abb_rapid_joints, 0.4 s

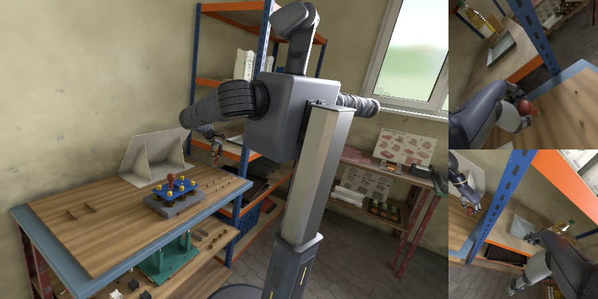R joints 99 107 -91 129 -100 63 -158, 391 -431 380, 0 0 -100, 100 5 0, 96, tips 15 -12 123, 21 106 124, 4 106 125, -13 107 122, -28 104 102. L joints 67 -2 -96 48 94 -37 -30, 583 -130 116, 0 0 -100, -32 95 0, 29, tips 15 -25 124, 23 -69 125, 6 -69 125, -9 -40 60, -21 -40 54. Torso joints 866. Base. Camera -451 681 632, 72 -61 -33, -61 -79 12
T_ROB_R: MoveAbsJ [99.4,107.0,-91.4,128.7,-100.3,62.5,-158.4], vmax, fine, tool0;
T_ROB_R: g_MoveTo 96.0;
T_ROB_R: Set_thumb [15.0,-12.1,123.1];
T_ROB_R: Set_index [21.1,105.7,124.2];
T_ROB_R: Set_middle [4.0,106.3,125.3];
T_ROB_R: Set_ring [-12.5,106.7,121.6];
T_ROB_R: Set_little [-28.1,104.4,102.2];
T_ROB_L: MoveAbsJ [67.2,-1.7,-96.1,47.9,93.9,-36.9,-29.6], vmax, fine, tool0;
T_ROB_L: g_MoveTo 28.9;
T_ROB_L: Set_thumb [15.3,-25.0,123.7];
T_ROB_L: Set_index [23.4,-69.1,124.8];
T_ROB_L: Set_middle [5.7,-68.7,124.6];
T_ROB_L: Set_ring [-9.4,-39.9,60.0];
T_ROB_L: Set_little [-21.0,-39.6,54.1];
Set_torso [866.3];
Set_base [0.0,0.0,0.0];

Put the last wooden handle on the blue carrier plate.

T_ROB_R: MoveAbsJ [99.3,107.1,-91.5,128.7,-100.3,62.4,-158.5], vmax, fine, tool0;
T_ROB_L: MoveAbsJ [78.0,13.3,-103.0,70.6,80.4,-34.4,5.4], vmax, fine, tool0;
T_ROB_L: g_MoveTo 13.9;
T_ROB_L: Set_thumb [16.3,-40.9,119.6];
T_ROB_L: Set_index [22.6,-62.1,123.4];
T_ROB_L: Set_middle [5.5,-61.2,122.0];
T_ROB_L: Set_ring [-10.2,-40.3,57.4];
T_ROB_L: Set_little [-21.2,-40.9,52.0];
Set_base [0.0,0.1,0.0];
